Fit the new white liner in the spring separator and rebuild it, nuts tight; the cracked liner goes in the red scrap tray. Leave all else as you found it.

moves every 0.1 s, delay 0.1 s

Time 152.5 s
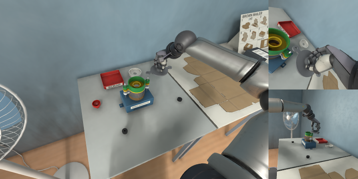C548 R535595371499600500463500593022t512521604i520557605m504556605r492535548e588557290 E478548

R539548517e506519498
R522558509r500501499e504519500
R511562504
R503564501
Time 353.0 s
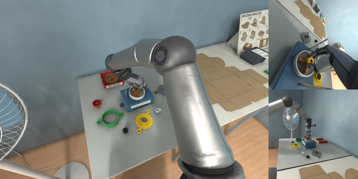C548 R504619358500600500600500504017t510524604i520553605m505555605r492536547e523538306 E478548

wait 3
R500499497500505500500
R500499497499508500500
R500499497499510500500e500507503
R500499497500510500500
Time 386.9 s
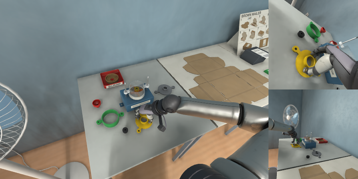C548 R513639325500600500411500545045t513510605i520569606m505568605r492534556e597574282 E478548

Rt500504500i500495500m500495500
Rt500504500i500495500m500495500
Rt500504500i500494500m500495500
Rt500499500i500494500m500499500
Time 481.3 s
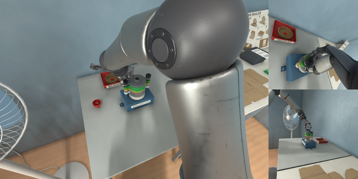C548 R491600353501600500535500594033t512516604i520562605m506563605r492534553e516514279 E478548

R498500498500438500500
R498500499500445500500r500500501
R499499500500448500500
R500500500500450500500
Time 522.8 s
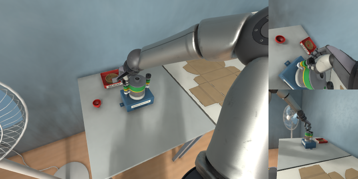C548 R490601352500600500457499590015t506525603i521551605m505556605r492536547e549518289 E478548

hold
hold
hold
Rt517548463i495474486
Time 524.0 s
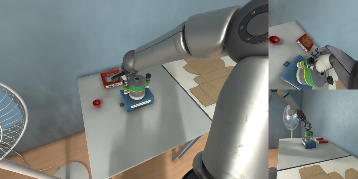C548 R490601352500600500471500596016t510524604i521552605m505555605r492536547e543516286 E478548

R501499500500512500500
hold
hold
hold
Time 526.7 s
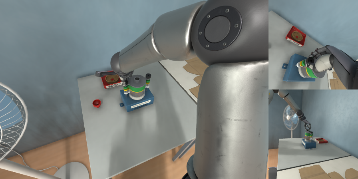C548 R491601352500600500509500600017t515524604i520553605m505553605r492536547e529513282 E478548

R500499498500510500500
R500499498500514500500t508548463
R500499498500516500500
R501499498500517500500
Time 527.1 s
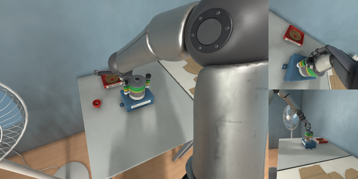C548 R491601352500600500518500598017t513524604i520553605m505554605r492536547e527513282 E478548

R501499498500516500500e489503502
R502499498500512500500m498473483
hold
R502499498499504500500
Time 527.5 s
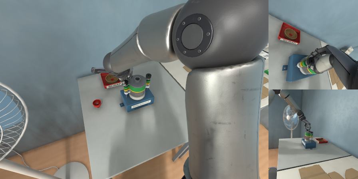C548 R490601352499600501533499595017t509525603i520553605m506555605r492536547e524514282 E478548

hold
hold
hold
hold
R502499498500506499500
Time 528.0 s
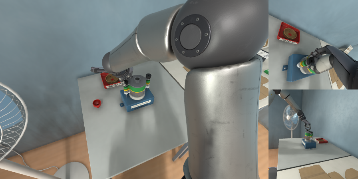C548 R490601352499600500534500594016t508525603i520552605m506556605r492536547e524514282 E478548

R502499498500511499500
R502499498500515500500t516547463m497471482
R503499498500516500500
R503499498500516500500
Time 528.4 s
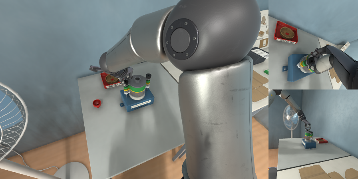C548 R490601352500600501544499590016t507525603i520552605m506556605r492536547e521515282 E478548

R503499498499516500500
R503499497499512500500t518548463
R503499497499508500500
hold
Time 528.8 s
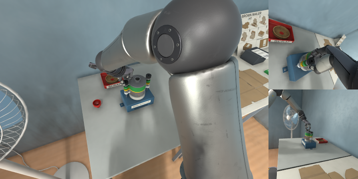C548 R490601352500600500556500583016t507525603i521552605m506556605r492536547e518516282 E478548

hold
hold
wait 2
R503499497500506500500
R503499497500511500500
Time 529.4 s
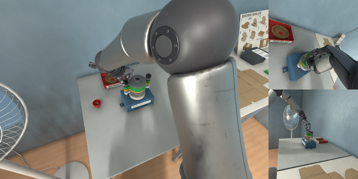C548 R490601352500600500557500582016t507525603i521552605m506556605r492536547e518516282 E478548

R502499497500515500500
R502499497499516500500t518548462i495470483m498470481
R502499497499513500500
hold
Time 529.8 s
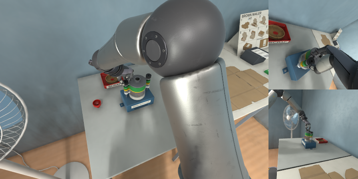C548 R490601352500600501568500574016t508525603i521552605m505556605r492536547e515517283 E478548

hold
hold
hold
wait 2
R502499497500506500500e500503503
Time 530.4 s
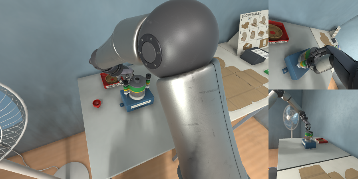C548 R490601352500600500571500571016t511525604i521552605m504555605r492536547e514518283 E478548

R502499497500511500500
R502499497500515500500
R501499497499517500500
R502499497499517500500
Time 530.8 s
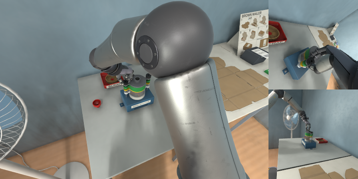C548 R490601352500600501577500564016t509525603i521552605m504555605r492536547e513519284 E478548

R502499496499517500500
R501499497
R501499496500508500500
hold
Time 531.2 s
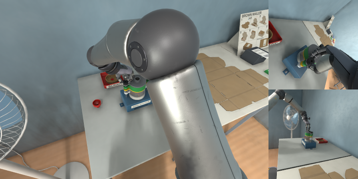C548 R490601352500600500586500552016t509525603i521552605m504555605r492536547e511521285 E478548

hold
hold
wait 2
R502499496499507500500
R501499496499512500500
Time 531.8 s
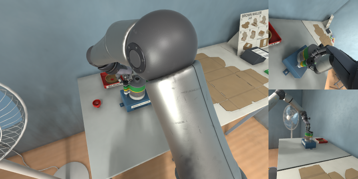C548 R490601352500600501586500550016t509525603i521552605m504555605r492536547e510521285 E478548

R501499496499516500500
R501499496499516500500
R501499495499513500500
hold
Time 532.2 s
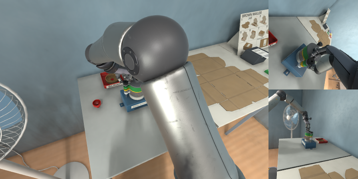C548 R490601352500600501592500538016t505525603i521551605m505556605r492536547e508523286 E478548

hold
hold
hold
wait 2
R502499495500507500500
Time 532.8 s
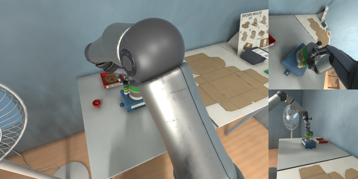C548 R490601352500600501594500535015t505525603i521550605m505556605r492536547e508524287 E478548

R501499495500511500500e499505507
R501499495499515500500
R501499495499516500500
R501498495499513500500
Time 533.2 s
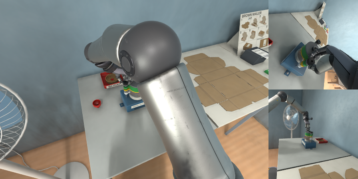C548 R490602352500600501597500526014t504526603i522550605m504556605r492536547e507525288 E478548

hold
Ri494472483m500470480
hold
hold
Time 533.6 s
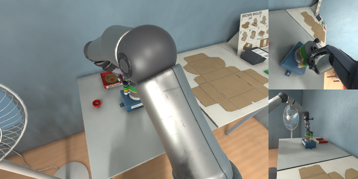C548 R490602352500600501598499518014t502526602i522550605m504556605r492536547e506527289 E478548

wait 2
Rt515529488i495485493m500483492
Rt499500500i500499500m500499500
Rt500499500i500501500m500501500
Rt501498500i500503500m500502500
Rt501497500i499502500m500503500
Rt503491500i499506499m500508500r500499502
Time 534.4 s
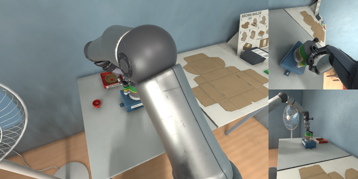C548 R491601352500600500599500517018t501525602i523554606m504557605r492536547e506527290 E478548

Rt506491501i498508499r500499504
Rt508494502i497509499m501503500r500499504
R500499499t507498502i498505500m501499500r500499505
Rt505500501i499501501r500499504
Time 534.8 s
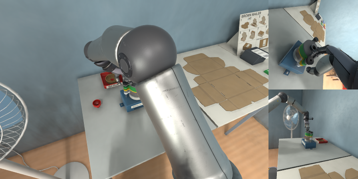C548 R490601352500600500599500516034t507516603i521562605m505564605r492535550e506527290 E478548

Ri500499501r500499504
hold
Rt501500500i500499500
hold
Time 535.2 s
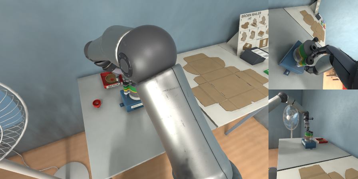C548 R490601352500600500599500516034t512516604i520563605m505562605r492534555e506527290 E478548

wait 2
R500493499
R500483499
R503476500500492500500
R508474502500478500500
R514480505500462500500e529472482
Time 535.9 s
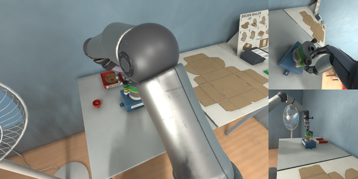C548 R491597352500600500598500520034t512516604i520563605m505562605r492534555e508524288 E478548

R519487506500449500500e541470481
R521494507500441500500e551472483
R522498508500437500500e559477486
R522499508500436500500e566484491
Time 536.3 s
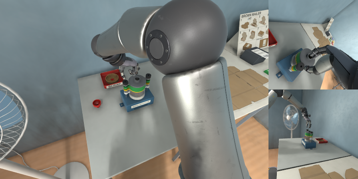C548 R496593354500600500579500562034t512516604i520563605m505562605r492534555e518516284 E478548

R522500507500436500500e574493496
R521500507500436500500e583505503
R521500507501435500500e593521510
R521500508501436500500e599541516
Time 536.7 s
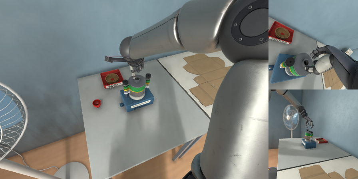C548 R503592357500600499519501598034t512516604i520563605m505562605r492534555e541513282 E478548

R522500509501437500500
R522500509501438500500e586577522
R523500509501438500500e565580522
R523503509501440500500
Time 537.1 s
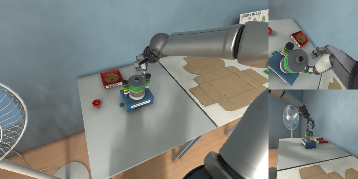C548 R510593360500600499451501587034t512516604i520563605m505562605r492534555e571528288 E478548

R522510508501444501500
R517517506501453501500
R511522504501469501500
R505521502
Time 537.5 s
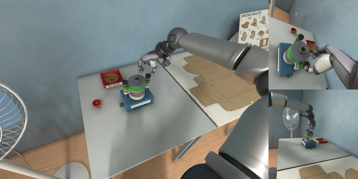C548 R517595363500600499409501542034t512516604i520563605m505562605r492534555e580547294 E478548

R501515500
hold
hold
hold
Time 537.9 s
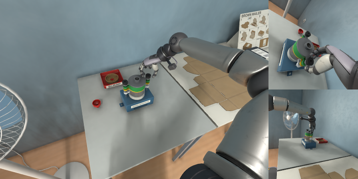C548 R518601363500600500404500529034t512516604i520563605m505562605r492534555e580551296 E478548

hold
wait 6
R499499500500503500500i500499500
R499499500500506500500
R499499500500510500500
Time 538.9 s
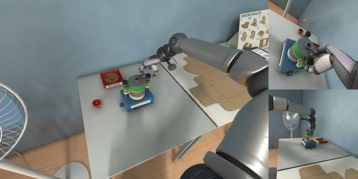C548 R518601363500600500405500530034t512516604i520563605m505562605r492534555e580551296 E478548

R500499500500512500500
hold
hold
R499500499500502500500
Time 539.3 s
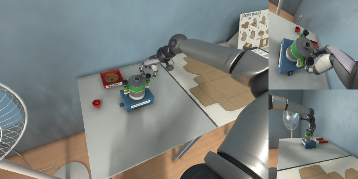C548 R518601364500600500409500540034t512516604i520562605m505562605r492534555e581550295 E478548

hold
hold
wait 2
Rt500505500i500494500m500495500
R499499499501500499500
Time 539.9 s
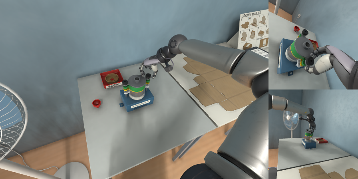C548 R518601363500600500409500542034t512516604i520562605m505562605r492534555e581549295 E478548

Ri500494500m500495500
Rt500504500i500494500m500495500
R500499499500500500500t500504500i500494500m500495500
Rt500499500i500499500m500495500
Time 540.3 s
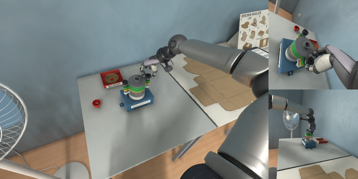C548 R518601363500600501409500542023t512520604i520555606m505557605r492534555e581549295 E478548

R500499499t502521494i498489496m499490496r500500499
Rt505540479i496479490m499481489r500500498
Rt509550464i495471484m499474483r500500497
hold
Rt509548465r500500498
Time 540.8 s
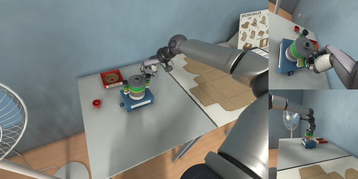C548 R518601363500600500409500542018t512523604i519554605m505554605r492534553e581549295 E478548

Rr500500498
Rr500500498
hold
Rr500500498
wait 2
Rr500501498
